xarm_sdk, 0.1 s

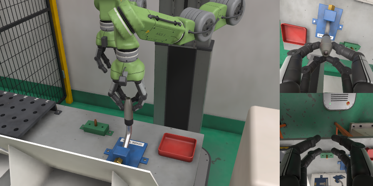R 342 -185 171, 0 0 -100, 0 100 0, 23, tips 18 -20 147, 18 19 147, -18 19 147, -18 -19 147. L 533 -45 169, 0 0 -100, 18 -98 0, 19, tips 19 16 146, 18 -19 145, -18 -4 145, -18 5 145. Base. Camera 1146 204 627, -80 -28 -54, -33 95 -1
right.set_servo_cartesian([342.0, -184.8, 171.2, 179.9, -0.1, 180.0])
right.set_gripper_position(155)
right.move_thumb(18.4, -19.7, 146.9)
right.move_index(18.4, 19.2, 146.7)
right.move_middle(-18.4, 19.2, 146.7)
right.move_ring(-18.4, -19.2, 146.7)
left.set_servo_cartesian([533.3, -44.6, 168.6, -180.0, 0.3, 10.6])
left.set_gripper_position(128)
left.move_thumb(18.7, 16.2, 145.6)
left.move_index(18.4, -18.7, 145.0)
left.move_middle(-18.4, -4.2, 145.0)
left.move_ring(-18.4, 4.6, 144.8)
base.move(0.0, 0.0, 0.0)

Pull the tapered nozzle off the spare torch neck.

right.set_servo_cartesian([341.8, -184.7, 171.2, 180.0, -0.2, 180.0])
right.set_gripper_position(159)
right.move_thumb(18.4, -20.0, 146.6)
right.move_index(18.4, 19.7, 146.5)
right.move_middle(-18.4, 19.7, 146.5)
right.move_ring(-18.4, -19.7, 146.5)
left.set_servo_cartesian([533.7, -44.1, 176.2, -180.0, 0.1, 10.6])
left.set_gripper_position(27)
left.move_thumb(18.5, -18.6, 124.0)
left.move_index(18.4, 27.9, 113.4)
left.move_middle(-18.4, 39.0, 106.4)
left.move_ring(-18.4, -38.5, 106.3)
base.move(0.1, 0.2, 0.0)
